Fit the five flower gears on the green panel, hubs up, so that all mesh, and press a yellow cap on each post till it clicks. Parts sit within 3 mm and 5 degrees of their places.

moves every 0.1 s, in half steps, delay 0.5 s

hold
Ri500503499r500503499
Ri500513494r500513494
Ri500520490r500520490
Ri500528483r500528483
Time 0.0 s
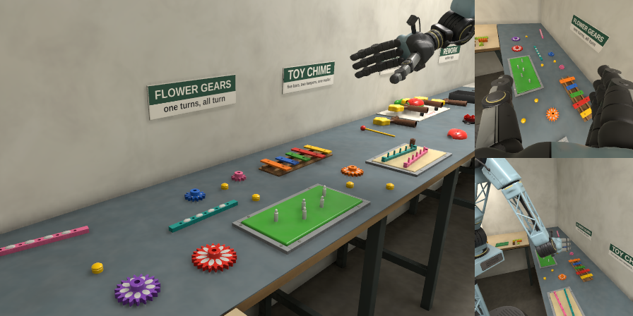C519 R601535545413542475469492595152t500408676i530590678m500590678r470590678e685403514

Ri500522485r500522485
Ri500512491r500512491
Ri500506495r500506495
Ri500503497r500503497
hold
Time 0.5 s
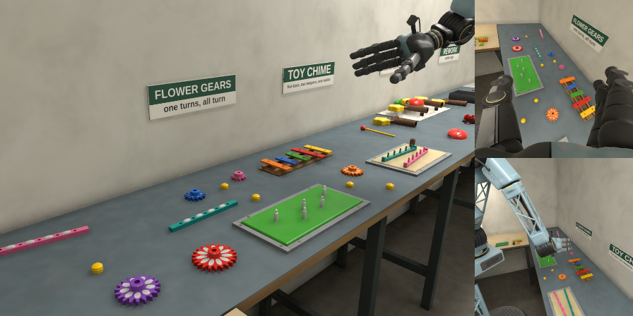C519 R601535545413542475469492595152t500408676i530606671m500590678r470606671e685403514

Ri500502498r500502498 B500500503
Ri500504496r500504496 B500500509
Ri500504496r500504496 B500500519
B500500529
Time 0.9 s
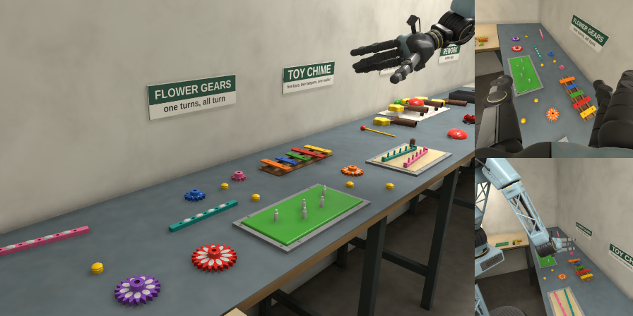C519 R601535545413542475469492595152t500407676i530623659m500590678r470623659e685403514

R499500498i500504496r500504496 B500500539
B500500548
R498500496 B500500556
B500500563
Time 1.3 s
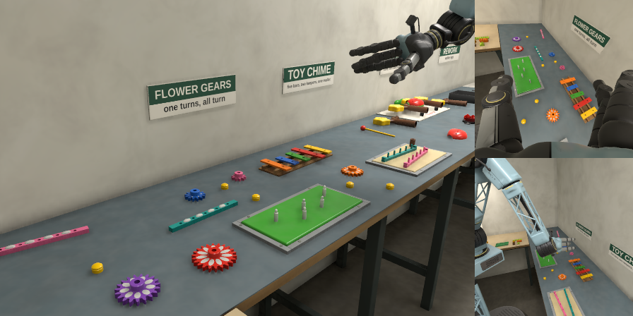C519 R600535544413542474468492594152t500407676i530622659m500590678r470622659e684403514

B500500569
B500500574
B500500579
R499500498 B500500582
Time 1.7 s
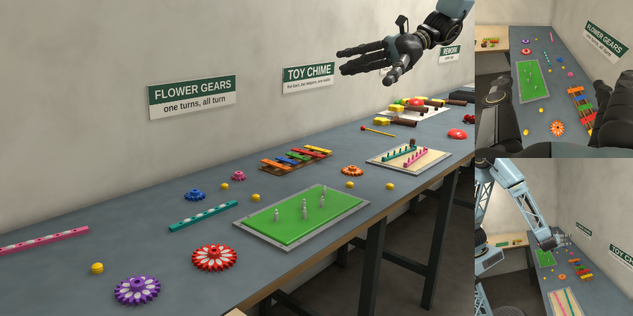C519 R588535532417542464457492590152t500407676i530622660m500590678r470622660e677403512

B500500583
B500500583
B500500582
B500500581
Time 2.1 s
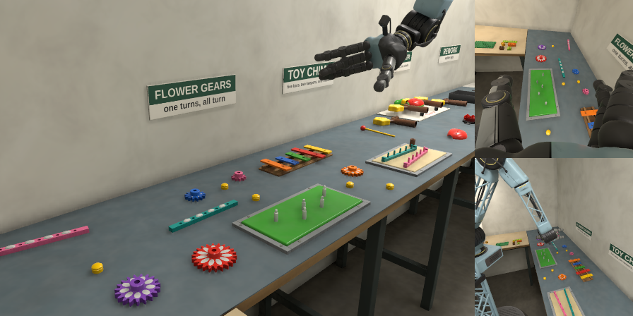C519 R573535508425542449441492580152t500407676i530622660m500590678r470622660e664403506

B500500577
B500500573
B500500567
B500500560
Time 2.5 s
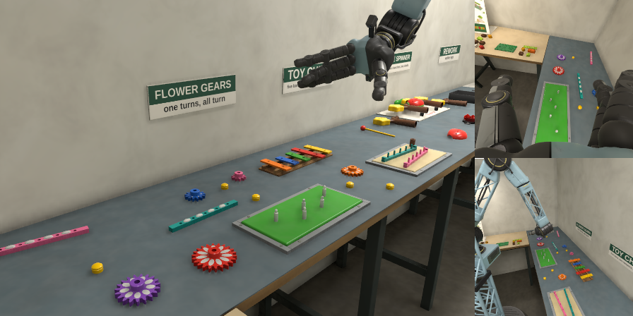C519 R560535477439542433424492564152t500407676i530622660m500590678r470622660e650403497

R501498502 B500500552
B500500544
R499500503 B500500536
B500500526
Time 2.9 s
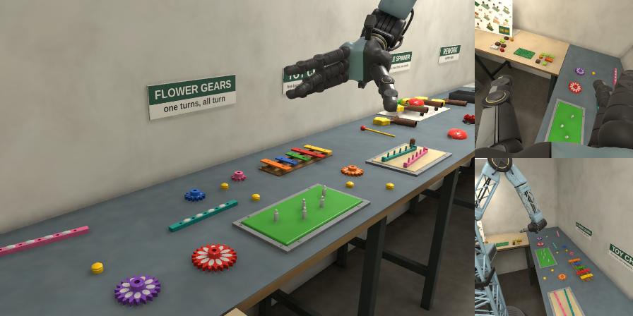C519 R555535447454542422412492547152t500407676i530622660m500590678r470622660e639403485

B500500515
R500498504 B501500504
B504500493
R501500502 B509500480
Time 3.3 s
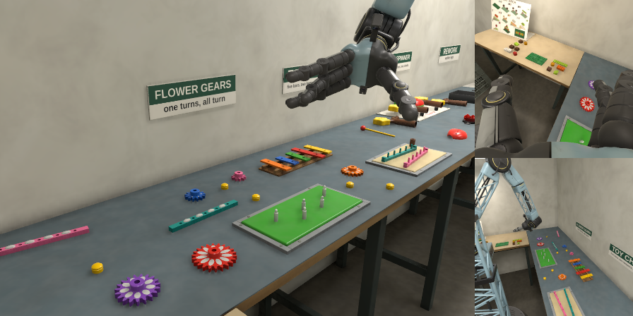C519 R556535427466542416406492534152t500407676i530622660m500590678r470622660e633403475

B515500466
R498500501 B521499453
B526499442
R499500503 B530498433
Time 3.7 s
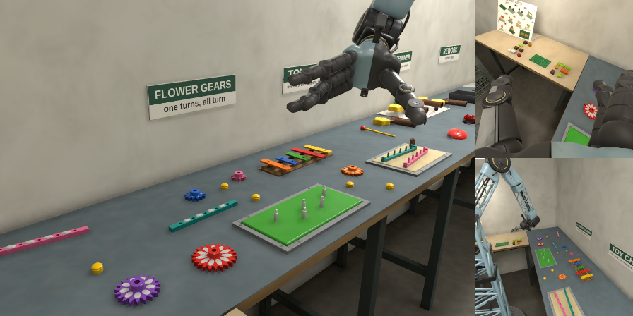C519 R556535423469542415405492531152t500407676i530622660m500590678r470622660e631403472

B533498428
B535497423
B536497422
B536497423
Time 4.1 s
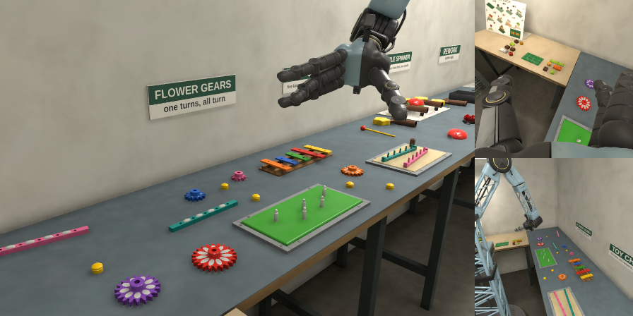C519 R550535433460542418409492540152t500407676i530622660m500590678r470622660e630403473

B535498428
R500500500 B532498433
B528498439
B523499448
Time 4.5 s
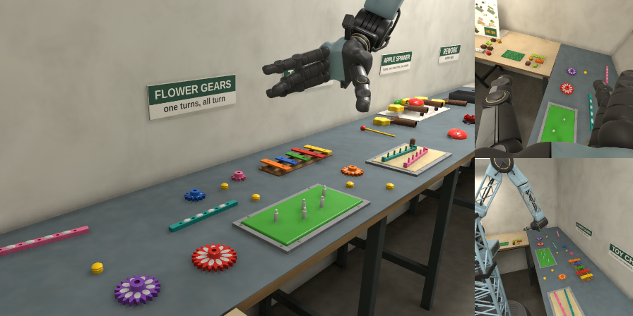C519 R542535454445542428419492558152t500407676i530622660m500590678r470622660e628403478

B518499461
R498500496 B512499474
B506500486
R500500496
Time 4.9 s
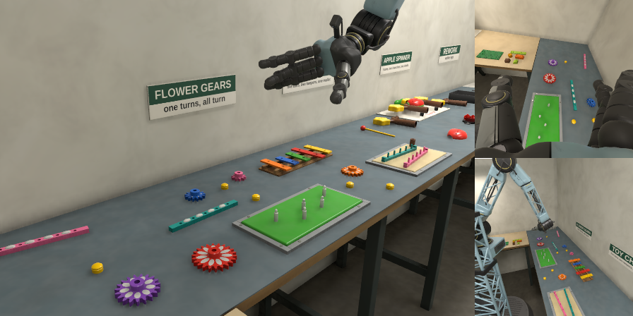C519 R538535476432542440432492573152t500407676i530622660m500590678r470622660e627403483

R501498497
hold
hold
hold
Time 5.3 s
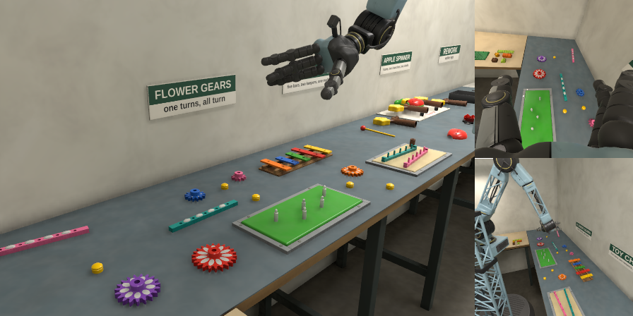C519 R537535488426542448440492579152t500407676i530622660m500590678r470622660e627403486

R515496515505504488500t500501500i500503497m500499500r500503497
R528496531513510477500t500504500m500496500
R536498537518514470500t500508500m500493500
R537508539519516467500t500510500m500491500
R536520542519516467500t500510500m500490500
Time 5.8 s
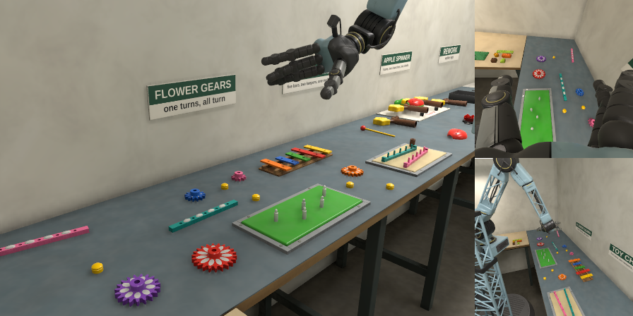C519 R537535488426542448440492579152t500407676i530622660m500590678r470622660e627403486

R536530542521518468500t500509499m500489499
R536540537522518470500t500507499m500490499
R534546538522518470500t500506499m500490499
R534554538522518470500t500506500m500490500
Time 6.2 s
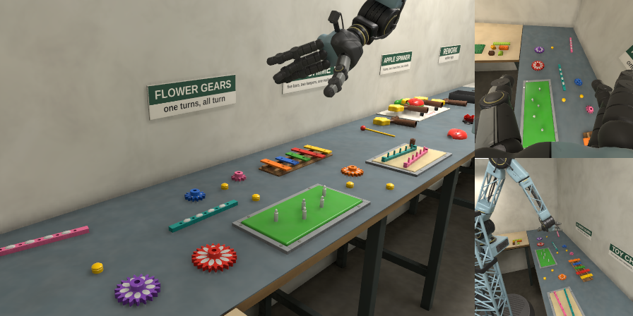C519 R542535493429554455443494582151t500412676i530621660m500586679r470621660e628398477

R534560538523520472500t500507500m500489500
R535566536523520472500t500508500m500489500
R533568537526520472500t500509500m500489500
R531570536527520474500t500509500m500489500
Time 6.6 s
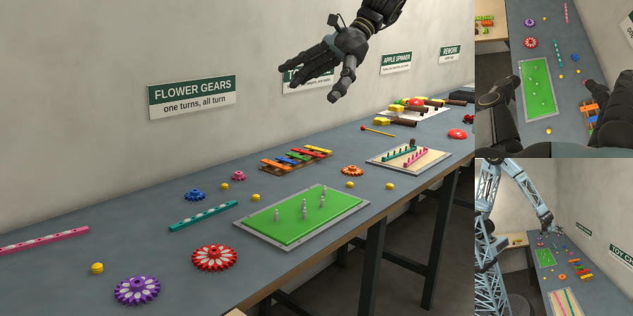C519 R549541501438573472452493588125t500423676i530621660m500572678r470621660e628393468

R529568532525520475500t500509500m500488497
R523552522519516481500t500509500m500488492
R514532513512510489500t500509500m500488487
R510520506508506494500t500509500m500490486
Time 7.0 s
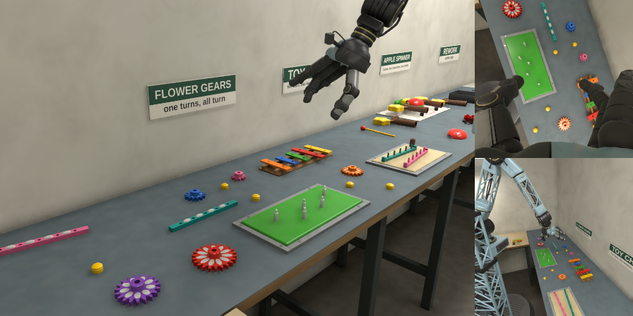C519 R557552510451587491463488592106t500430676i530621660m500559678r470621660e625394467

R510518506506504494500t500509499m500490490e527514538
R507518505506504494500t500510495m500496495e543518550
R506516508506504494500t500511490m500497499e554520555
R506512508506504494500t500511486m500496500e546520548
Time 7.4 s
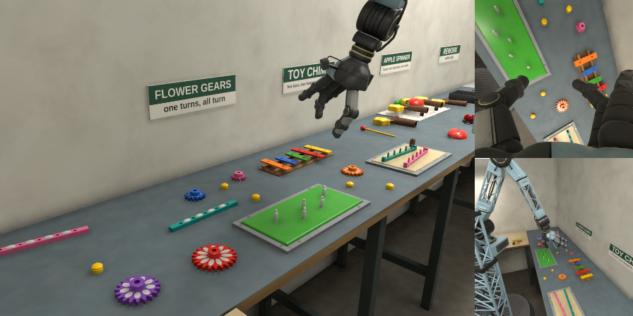C519 R562566517466593512473478594078t500441676i530621660m500542672r470621660e621397473

R508514507504504495500t500510486e533520541
R506516508507504496500t500510491e525520539
R515534519510510493500t500506498m500498499e519536556
R524556532511516487500t500501503i500501499m500490496r500501499e505554572
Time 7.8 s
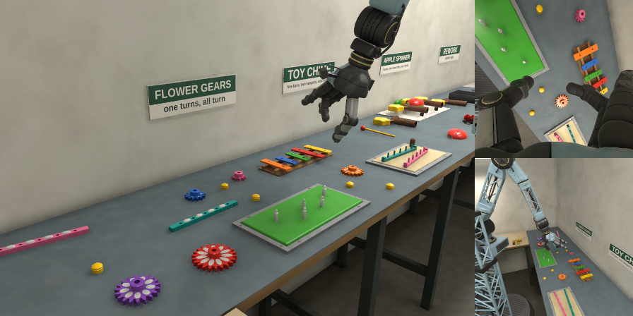C519 R564569518469594516474476593058t500451675i530621660m500532660r470621660e626399479

R536578546504520486500t500495502i500504497m500500499r500504497e491564577
R543584554493520488500t500499499m500502501e489566572
R549578558485522490500t500501498m500505502e489558560
R550570559484522491500e494552553
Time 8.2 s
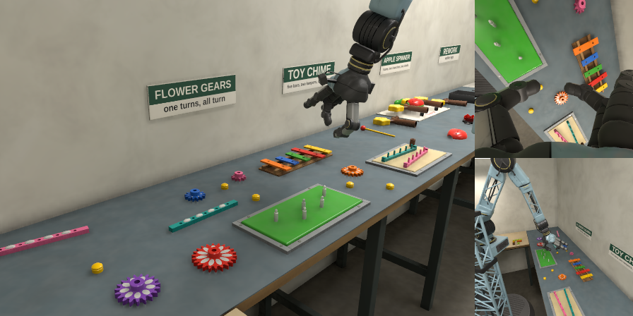C519 R566572520473594521476473593040t500465659i530621660m500528660r470621660e633403487

R550554559484522491500e525552555
R548536556484520491500t500503499m500499500e556550554
R548520556485520492500m500501500
R545520555483520493500e561546542
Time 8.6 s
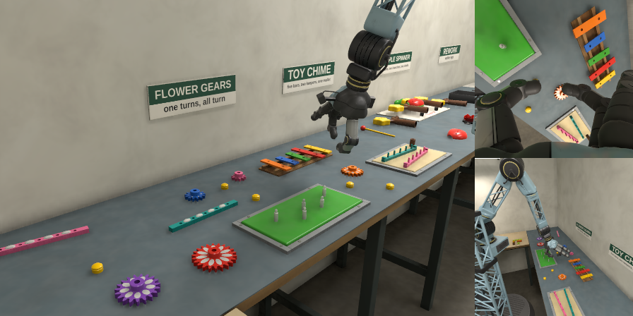C519 R572586528484595526485472595038t500465660i530623659m500526659r470623659e633415502

R546530557482522492500m500501500e541548539
R539542547485518492500t500501500e508546532
R521548527e472532520
R504538507e459516508
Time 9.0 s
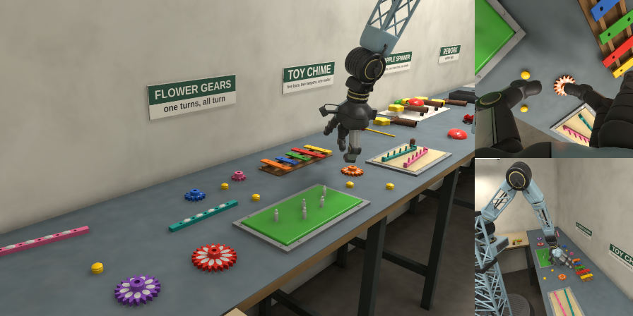C519 R582597540493599516498484599037t500467658i530625657m500528660r470625657e637426513

R500518500e471504502
Re487498498
hold
R499500498500500500500
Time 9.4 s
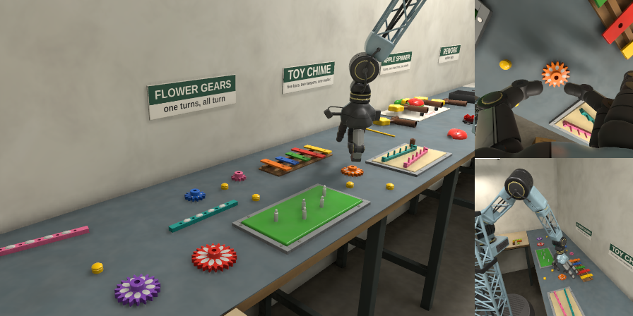C519 R592603551500600504512496599036t500469658i530625657m500528660r470625657e646435521

hold
R501504502
R504508503
R503510501
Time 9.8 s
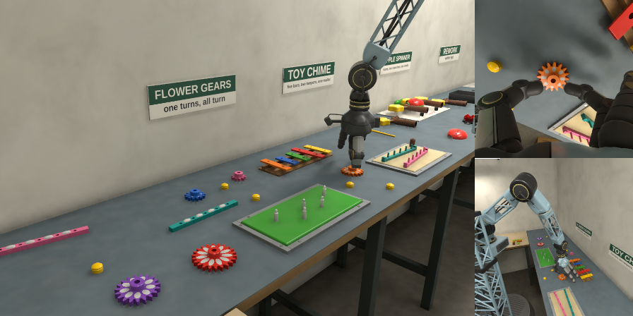C519 R593608552501600503513496599036t500469658i530625657m500528660r470625657e641438522

R502512499
R500512500
R500512500
R500512500
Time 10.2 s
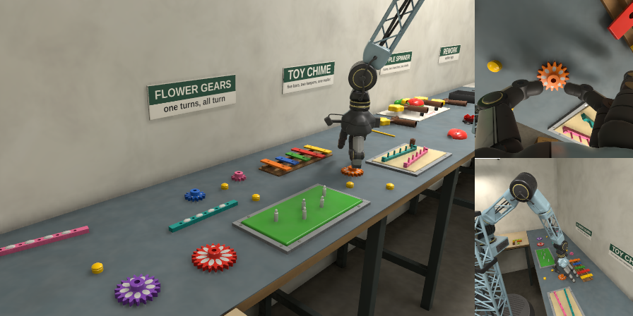C519 R593608552501600503513496599036t500469658i530625657m500528660r470625657e641438522

R502512499
R500512500
R500512500
R499512498
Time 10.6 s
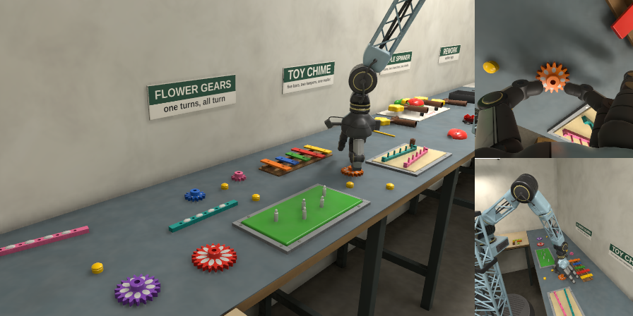C519 R593611552501600503513497599036t500469658i530625657m500528660r470625657e641439523

R499512498
R500498500
hold
Rt500500502
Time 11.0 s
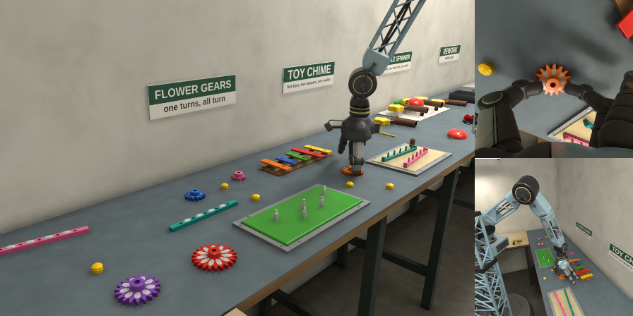C519 R593613552501600503513497599036t500469658i530625657m500528660r470625657e640441524

Rt500500501
R500500500
hold
Rt500502500m500498500
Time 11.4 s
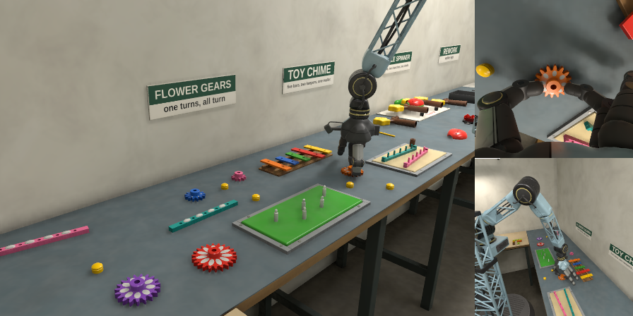C519 R593614552501600503513497599035t500470657i530625657m500528660r470625657e639442525

Rt500505500m500495500
hold
Rm500495500
Rt500503500m500495500
Rm500501500
Rt500503500m500501500
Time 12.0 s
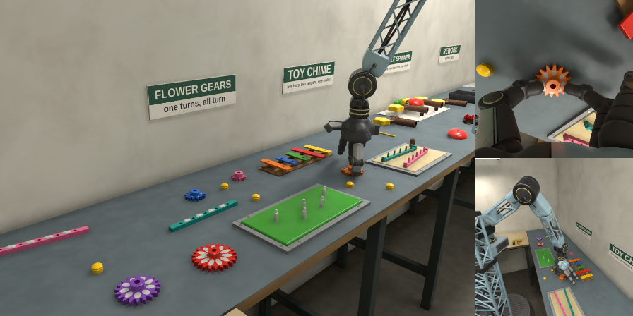C519 R593614552501600503513497599035t500470658i530625657m500528660r470625657e639442525

Rt500503500
Rt500504500
hold
Rt500499500
Rt500499499i500498502m500496498r500498502
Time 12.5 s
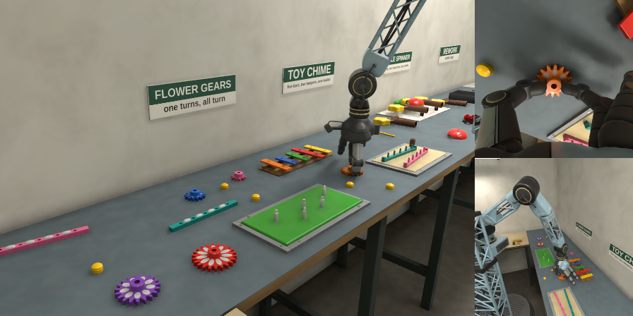C519 R593614552501600503513497599025t500475658i530625657m500523660r470625657e639442525

Ri500494505r500494505
Ri500493506m500497499r500493506
Rt500501500
Ri500494504r500494504
Ri500495503r500495503
Ri500495503r500495503
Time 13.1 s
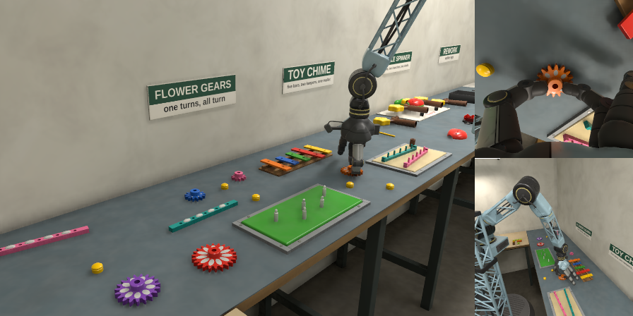C519 R593614552501600503513497599023t500477657i530623659m500523659r470623659e639442525

Ri500496503r500496503
hold
R500482500
R499456498
R492432484505498502500
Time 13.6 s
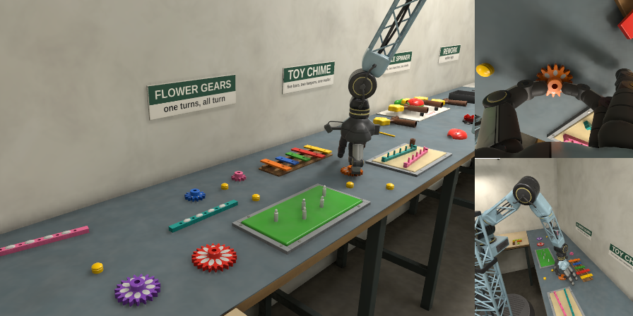C519 R593614552501600503513497599023t500477657i530613666m500523660r470613666e639442525

R481422460510496506500
R473438449513496507500
R476466456512496505500e454448452
R481490465509496504500e456472469
R483496468506496503500e459480474
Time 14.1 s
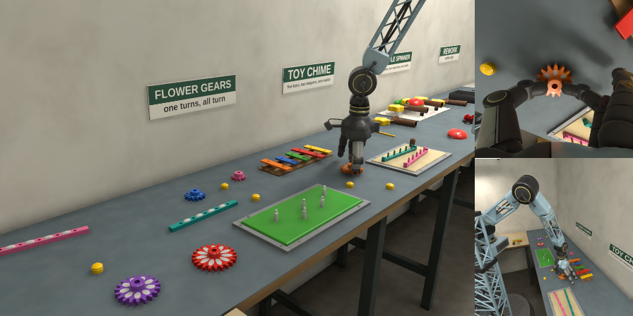C519 R593611552501600503513497599023t500477658i530611668m500523660r470611668e641439523

R484494466506496503500e452478469
R484494466507498505500e451480467
R484496466507498505500e464484476
R486496465506496503500e494492492
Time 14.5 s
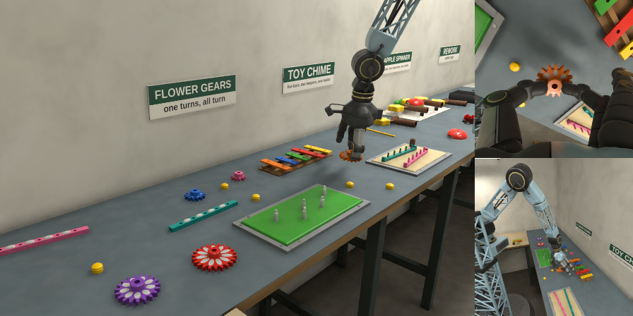C519 R589599544497599511510489599023t500477658i530611668m500523660r470611668e634425512

R486498465506496503500e521502509
R484500470507496505500e534510518
R483500468508498507500e539514522
R483498468507498505500e536514521
